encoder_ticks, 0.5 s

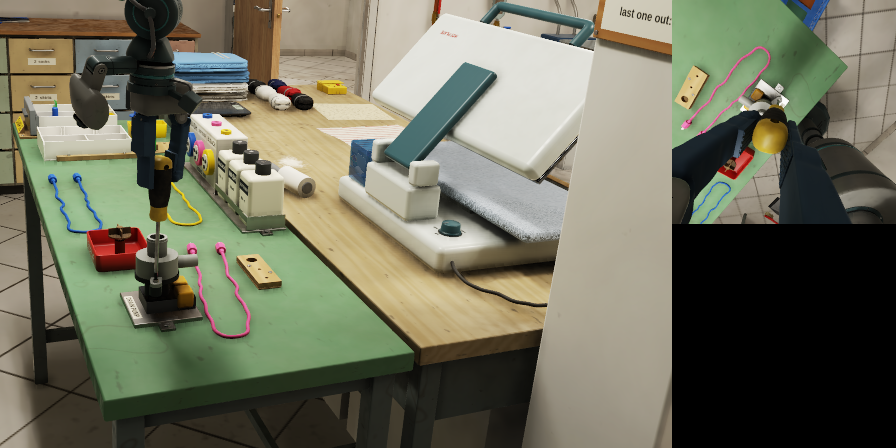R joints 25 12 119 -1 50 -131, 413 -181 246, -4 -1 -100, -95 -30 4, 31. Torso joints 246. Base. Camera 75 -1369 640, 46 82 -35, 88 -46 8
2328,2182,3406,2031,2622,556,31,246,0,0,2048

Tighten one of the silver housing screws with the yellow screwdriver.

2330,2185,3408,2066,2610,1260,0,246,0,0,2048
